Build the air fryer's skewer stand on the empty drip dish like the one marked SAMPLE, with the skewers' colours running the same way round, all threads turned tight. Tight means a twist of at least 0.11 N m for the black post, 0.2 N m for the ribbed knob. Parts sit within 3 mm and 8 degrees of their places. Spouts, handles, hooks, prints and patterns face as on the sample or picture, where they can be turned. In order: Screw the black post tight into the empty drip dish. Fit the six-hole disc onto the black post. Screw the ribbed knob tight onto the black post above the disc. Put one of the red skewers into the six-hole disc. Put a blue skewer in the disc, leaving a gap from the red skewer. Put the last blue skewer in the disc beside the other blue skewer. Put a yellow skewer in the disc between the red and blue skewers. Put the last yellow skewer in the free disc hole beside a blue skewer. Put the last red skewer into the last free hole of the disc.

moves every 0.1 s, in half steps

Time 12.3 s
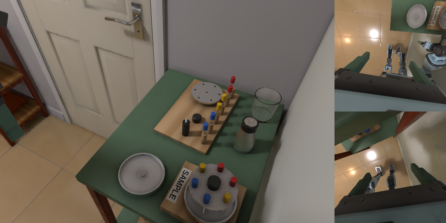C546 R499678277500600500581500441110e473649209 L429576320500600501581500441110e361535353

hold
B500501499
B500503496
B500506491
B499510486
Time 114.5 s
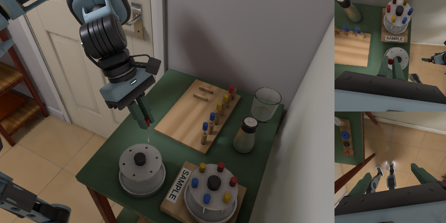C546 R452678269500600500491500400110e381649256 L489610346534591475440500420013e447544430

hold
hold
hold
L497510503
L494520504
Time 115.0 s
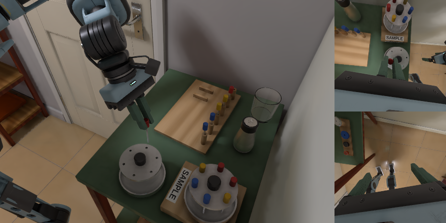C546 R452678269500600500491500400110e381649256 L489611346534591475440500420013e447544431

L491528505
L490530504502500501500
L493528501
L498528499
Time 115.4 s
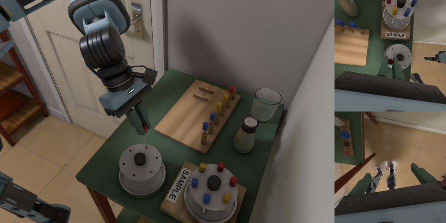C546 R452678269500600500491500400110e381649256 L487617347534591475440501420013e448547431

L500538500
L499550502
L500556500e511522494
L500554500
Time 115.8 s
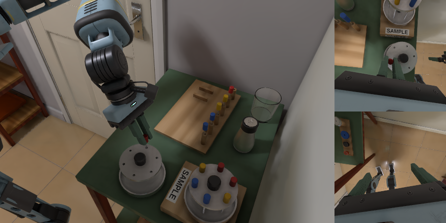C546 R452678269500600500491500400110e381649256 L487628347534591475440500420013e450552430

L500540500
L500522500
L500512500
L500504500
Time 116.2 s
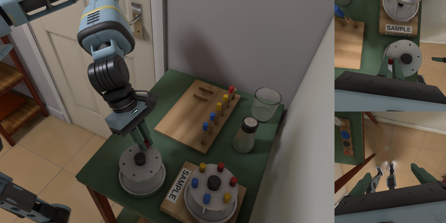C546 R452678269500600500491500400110e381649256 L487633347534591475440501420013e451555429

hold
hold
L500500500498500499513
hold
L500500500500500500500
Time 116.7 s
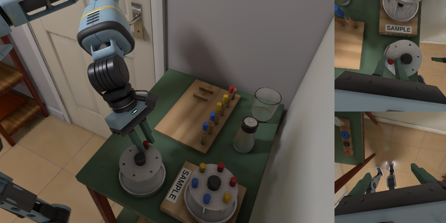C546 R452678269500600500491500400110e381649256 L487633347534591475440500420026e451555429

hold
L500494500
L500486500
L500476500
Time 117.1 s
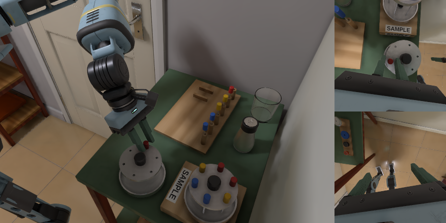C546 R452678269500600500491500400110e381649256 L487632347534591475440500420026e451554429

L500464500
L509458504500492500503
L526460511500482500500
L549468519500476500500e500482496
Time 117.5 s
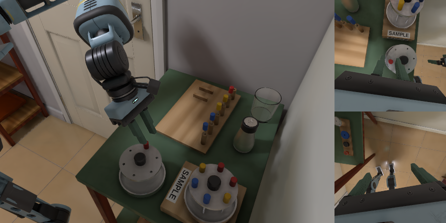C546 R452678269500600500491500400110e381649256 L490623348536591477445500416029e449551430

L571476528500472500500e504486491
L584482533500472500500e505488487
L591488537500474500500
L593492537500474500500
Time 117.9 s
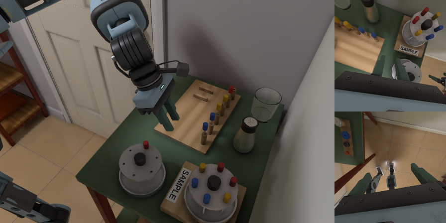C546 R453677269501600500491500400110e381648256 L507618355540590484463500407029e450548427

L588506538502474501500
L582500533501474498500
L565508526500474500500
L544512519500480500500
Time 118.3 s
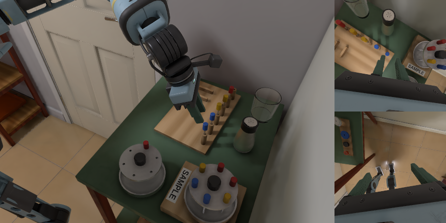C546 R452678269500600500491500400110e381648256 L525620362541591493482500402029e454550422

L524516510501488498500
L511512505501494498500
hold
hold
